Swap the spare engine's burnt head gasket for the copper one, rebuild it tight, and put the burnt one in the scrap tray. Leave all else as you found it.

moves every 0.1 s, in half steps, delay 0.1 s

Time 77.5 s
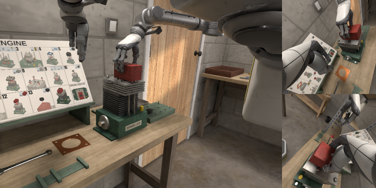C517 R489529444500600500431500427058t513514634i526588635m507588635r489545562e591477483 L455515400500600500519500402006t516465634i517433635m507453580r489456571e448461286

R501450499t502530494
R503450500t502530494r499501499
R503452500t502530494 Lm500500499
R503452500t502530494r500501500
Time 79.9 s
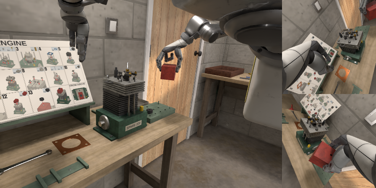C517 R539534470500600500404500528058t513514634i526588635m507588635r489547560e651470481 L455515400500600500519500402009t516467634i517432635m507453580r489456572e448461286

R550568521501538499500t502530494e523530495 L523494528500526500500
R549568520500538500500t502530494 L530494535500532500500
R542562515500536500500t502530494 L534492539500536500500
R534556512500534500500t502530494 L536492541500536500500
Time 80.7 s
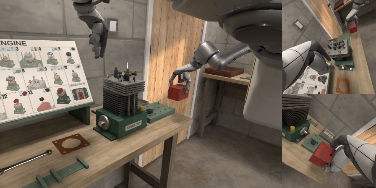C517 R556561477500600500427500568058t513514634i526588635m507588635r489547560e658485480 L467513415500600500475500403009t516467634i517432635m507453580r489456572e446462303

R510560502t501530494 L536492541501536499500
R507560502t501530494 L536494541501536499500
R504560499t501530494e492542500 L534494539500536500500
R502562496t501530494e487540501 L534492539500536500500
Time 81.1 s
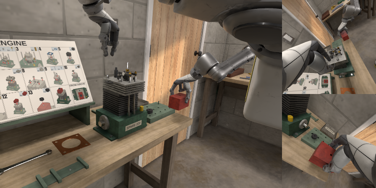C517 R558574479500600500428500569058t513514634i526588635m507588635r489547560e659493479 L474512424500600500449500414009t516467634i517432635m507453580r489456572e446463317

R500560497t501530494 L534492539500536500500
R501556499t501530494 L534494539500536500500
R500540497t501530494 L534494539500536500500
R502526496t501530494 L533494538500536500500
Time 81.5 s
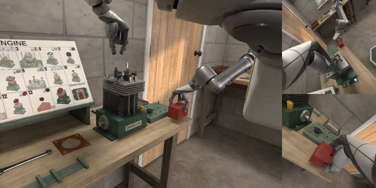C517 R558587479500600500427500569058t513514634i526588635m507588635r489547560e657501479 L481511433500600500428500430009t516467634i517432635m507453580r489456572e448466331

R500514497t501530494 L533492538501536499500e526508574
R501510499t501530494 L532492533500534500500
R500504497t501530494 L525494526501526501500
Rt501530494 L518496516501518501500
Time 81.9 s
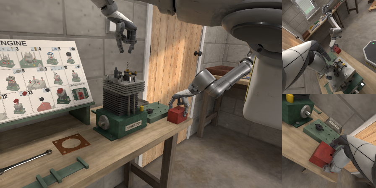C517 R558592479500600500428500569058t513514634i526588635m507588635r489547560e656505478 L488510442500600500412500452009t516467634i517432635m507453580r489456572e453467346

Rt501530494
Rt501530494 L501498499500502500500
Rt501530494
Rt501530494 L500498497
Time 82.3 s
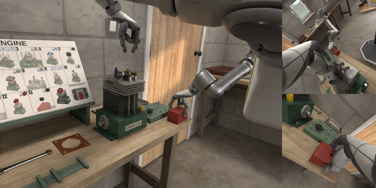C517 R558592479500600500428500569058t513514634i526588635m507588635r489547560e656505478 L490510444500600500409500459009t516467634i517432635m507453580r489456572e455468351

Rt501530494
Rt501530494
Rt501530494 L499498496
Rt501530494 L496498496
Rt501530494
Rt501530494
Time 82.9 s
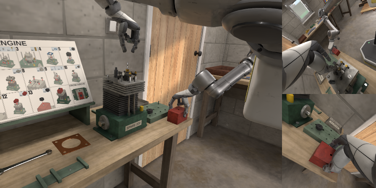C517 R558592479500600500428500569058t513514634i526588635m507588635r489547560e656505478 L490509444500600500409500459009t516467634i517432635m507453580r489456572e455468351

Rt501530494
Rt501530494
Rt501530494
Rt501530494
Rt501530494
Rt501530494
Rt501530494
R500496497t501530494
Rt501530494
Rt501530494
Rt501530494
R500498497t501521497i499489499m499489498 L500502494
Rt500506500i500497500m500497500 L500518494
Rt500499500i500501500m500501500 L499534496
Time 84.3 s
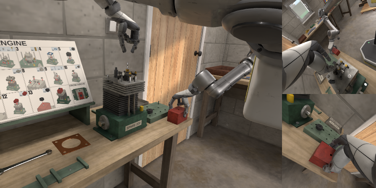C517 R558592478500600500428500569058t512513634i526588635m507588635r489547560e656505478 L490510444500600500409500459009t516467634i517432635m507453580r489456572e455468351

R499500499500502500500 L500542497
R499500499500504500500i500501500m500501500 L500544497
R501500499500502500500t500501500i500501500m500501500 L502546496
R501496499500498500500t500498500i500503500m500503500 L500542494
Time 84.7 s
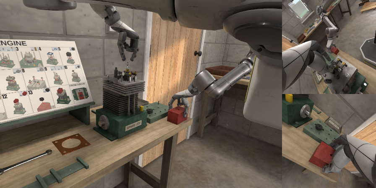C517 R558592479500600499429500570062t512511634i526589635m507590635r489547560e656505478 L489520444500600500409500459009t516467634i517432635m507453580r489456572e454473350

R501482499t499493500i500506500m500506500r500498503 L502534496e500516500
R500466497t498490500i499509500m500509500r500497507 L500528497
R500450497t499491500i499510500m500510500r500497507 L500522497
R499438499t501504500i499496500m500496500r500499508 L500518497
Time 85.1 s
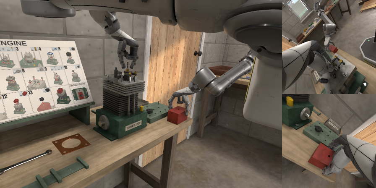C517 R558588479500600499428500569079t511503634i526598636m507598635r489544565e657503478 L489527444500600500409500459009t516467634i517432635m507453580r489456572e454477350

R494422497500496500500t501508500i500494500m500494500r500500505 L502510496
R492414497501490499500t502510500i500491500
R489426500501478499500t501503500i500497500m500496500
R487444498500468500500t500499500i500501500m500499500e504444502
